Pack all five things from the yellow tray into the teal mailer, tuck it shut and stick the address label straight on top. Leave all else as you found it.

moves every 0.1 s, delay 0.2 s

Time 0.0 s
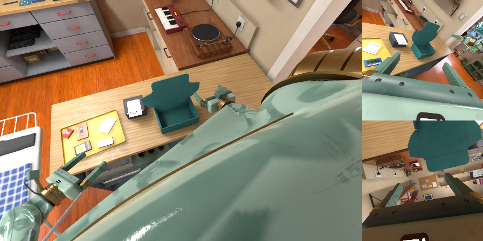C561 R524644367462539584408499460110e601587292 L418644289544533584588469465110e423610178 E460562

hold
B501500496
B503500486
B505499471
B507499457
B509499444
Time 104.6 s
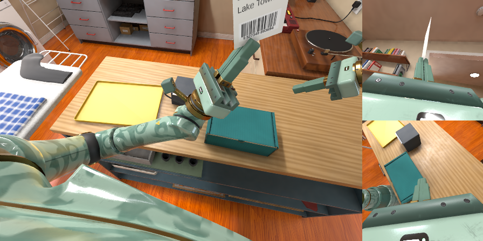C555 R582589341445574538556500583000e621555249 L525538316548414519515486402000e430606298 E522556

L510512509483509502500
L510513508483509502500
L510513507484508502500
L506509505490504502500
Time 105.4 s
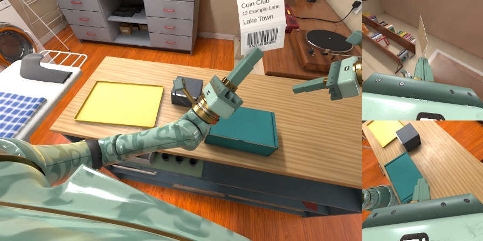C555 R582589341445574538556500583000e621555249 L532546322557427538498452412000e432609294 E522556

L504507502493504501500
L508513505487506502500
L511518506483507502500
L512520505483507503500
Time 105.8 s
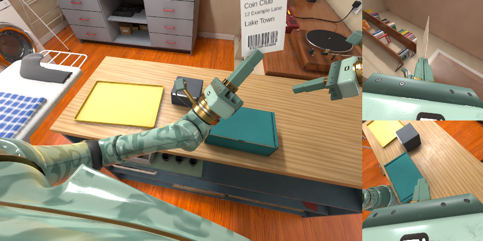C555 R582589341445574538556500583000e621555249 L534549323560431542494444417000e433610292 E522556

L511521505483507503500
L511522504482507503500
L511524503482507504500
L510525502482506504500
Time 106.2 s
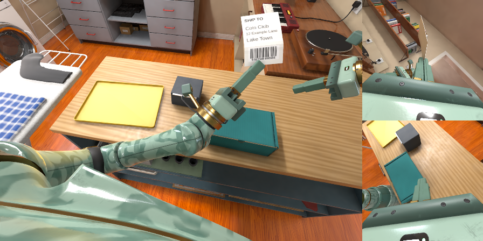C555 R582589341445574538556500583000e621555249 L538556325566443550489427432000e434612289 E522556

L509525501483505504500
L509526500482505504500
L509527499482505505500
L508529498482504505500
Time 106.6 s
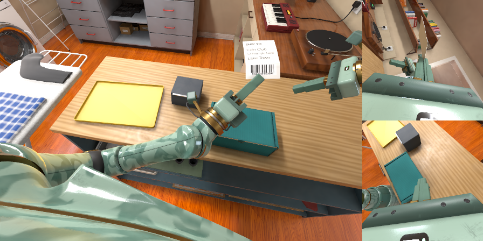C555 R582589341445574538556500583000e621555249 L543567326573461556488412454000e435613287 E522556

L507530497482504505500
L506531496482504506500
L505531495482503506500
L504532494482503506500
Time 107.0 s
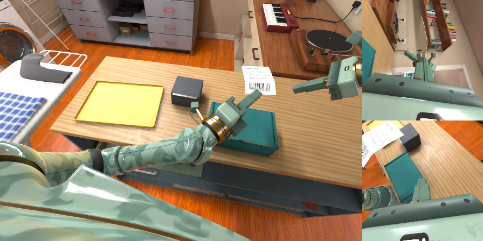C555 R582589341445574538556500583000e621555249 L546579325578481559492402480000e434612288 E522556

L504532493482503506500
L504531493482503506500
L504528494484502506500
L503523495487502505500
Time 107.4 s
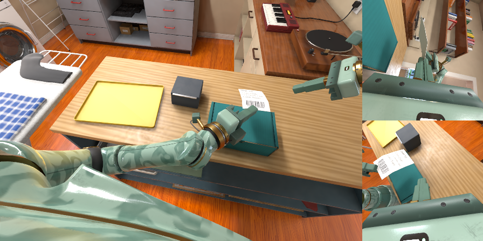C555 R582589341445574538556500583000e621555249 L548593323582503558499400506000e433611289 E522556

L502513497493501503500
hold
L500500499499500500500
hold
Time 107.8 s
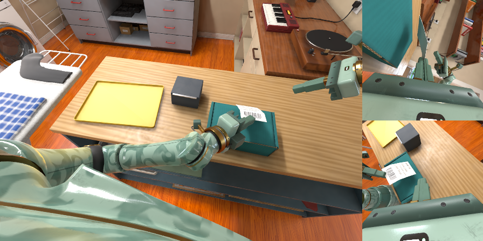C555 R582589341445574538556500583000e621555249 L549601321582516554505402521000e434611290 E522556

hold
R492505500 L497504497
R483511500 L494510495499500500500
R472519501 L494516495497500501500
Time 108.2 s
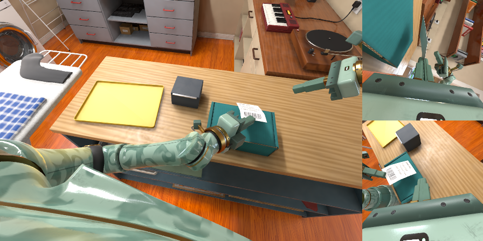C555 R581590341445574538556500583000e621556249 L549602321582517554505403522000e433611290 E522556

R465523501 L496518497495499501500e495501497
R460527501500501500500 L498519499494499501500e497500499
R458528501 L499518500493500501500e498500499
R460527501 L500516499493500502500
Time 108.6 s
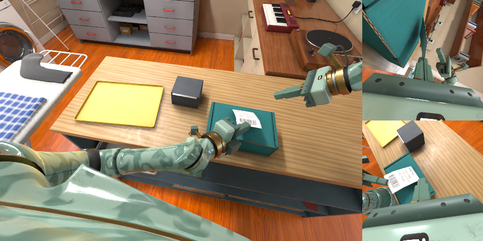C555 R570598342445574538557500582000e619559251 L547608319582520554506404527000e432612288 E522556

R465525501 L500514499494500502500
R475522500 L500508499496500501500
R485520499
R494518500
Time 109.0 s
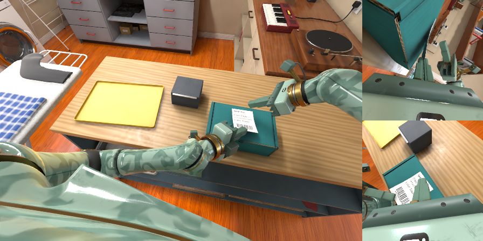C555 R554609342445574538557500582000e614565255 L548614319581527552508407536000e431612287 E522556

R498517499
R500513500
R500510500
R500506499
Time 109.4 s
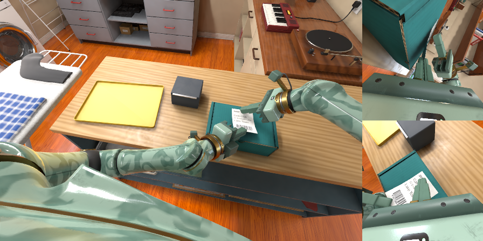C555 R551618342445574538557500582000e611571256 L547615319581527552508407537000e431612287 E522556

R500503499
hold
L500500500500500500510
hold
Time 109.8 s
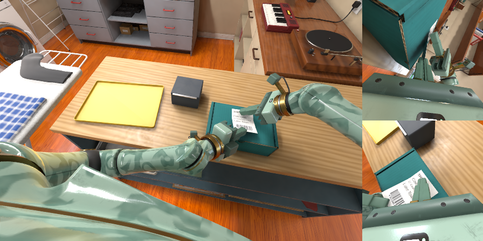C555 R551619342445574538557500582000e611571256 L547615319581527552507407537000e431612288 E522556

hold
hold
L499499498
L498496492
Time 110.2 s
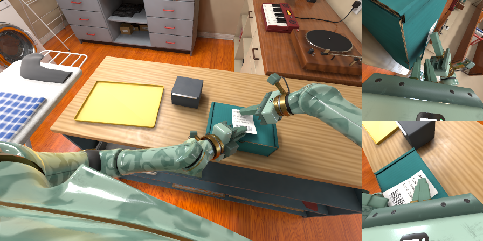C555 R551619342445574538557500582000e611572256 L547615319581527552508407537010e431612287 E522556

L497493484
L495491479
L491489478
L481484488
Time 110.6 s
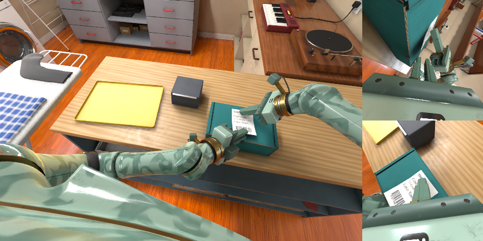C555 R552619342445574538557500582000e611572256 L547613315581527552508407537010e431613286 E522556

R500501500 L471479499e475492510
R500496500 L465475507497500500500
R500490498 L465474510493500501540
R497488487 L471475510488500502540
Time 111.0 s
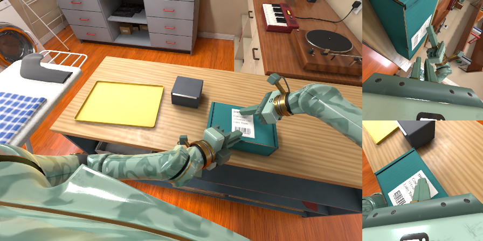C555 R551619342445574538557500582000e611571256 L537606311581527551508407537010e425612285 E522556

R494492476 L478477509486500503540
R494501476 L486481506486500503520e495479530
R497508484 L491486505489500502500e495468541
R498510493 L495493504494500501500e495473533
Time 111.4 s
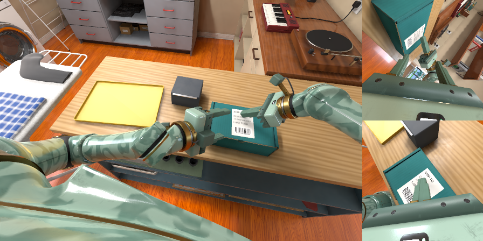C555 R550615336445574538557500582000e614570253 L526596314580538546510415552070e416605295 E522556

R499509498 Le497487514
R499505500
R500501500 L500499500500500500500
R500496500
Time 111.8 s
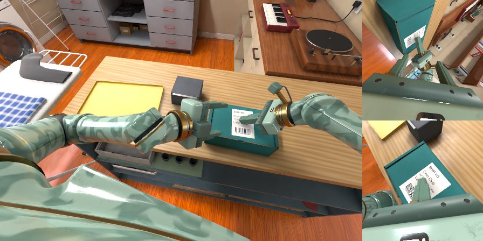C555 R549619333445574538557500582000e615571249 L524593315580543542512420559070e414595306 E522556

R500490497
R497488486
R494492475e511492486
R494501476
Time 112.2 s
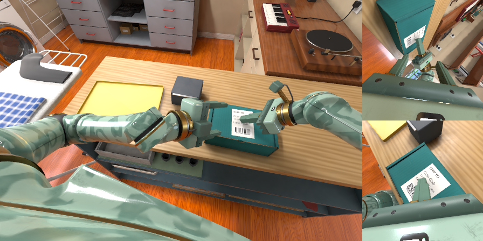C555 R549617332445574538557500582000e615571249 L524593316580543542512420559070e414595306 E522556

R496508485
R498511493
R499509497
R499505499
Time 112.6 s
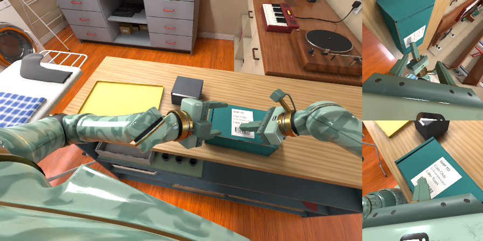C555 R547618324445574538557500582000e619569245 L524593316580543542512420559070e414595306 E522556

R499501500
R500492500
R501482500
R509471498
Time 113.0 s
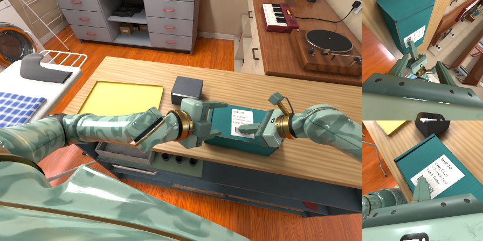C555 R547619324445574538557500582000e618571244 L524593316580543542512420559070e414595306 E522556

R518466497500500500540
R532470495500500500540
R542476493500500500540
R547480492500500500540
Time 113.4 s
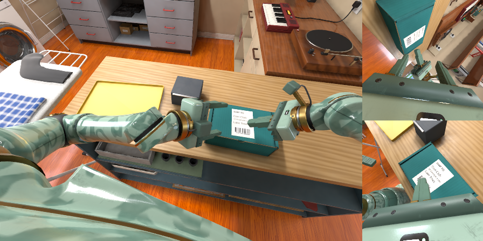C555 R553608323445574538557500582012e621565242 L524593316580543542512420559070e414595306 E522556

R547481491500500500530
R545482492
R541483493
R532487495
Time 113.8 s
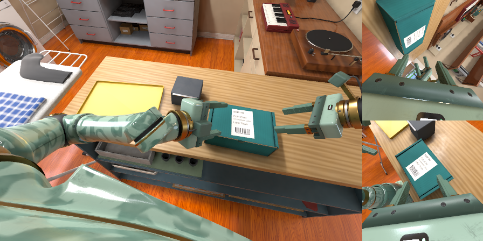C555 R572599320445574539558500582070e627558232 L524593316580543542512420559070e414595306 E522556

R521491497
R510496498
hold
hold
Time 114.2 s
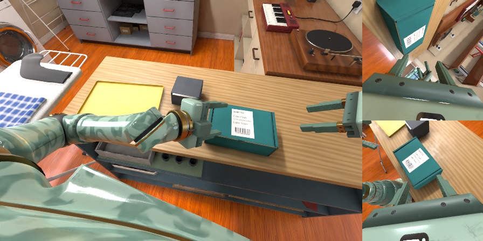C555 R584594318445574538557500582070e629555226 L524593316580543542512420559070e414595306 E522556

hold
hold
hold
R500499500
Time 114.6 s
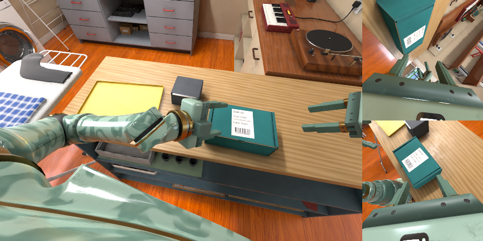C555 R584594318445574538557500582070e629555226 L524593316580543542512420559070e414595306 E522556

hold
hold
hold
hold
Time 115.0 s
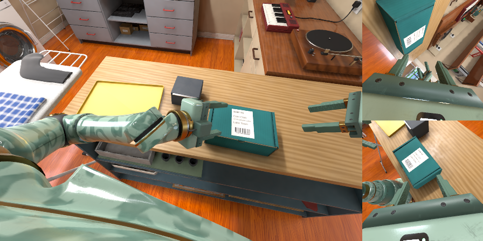C555 R584594318445574538557500582070e629555226 L524593316580543542512420559070e414595306 E522556

done
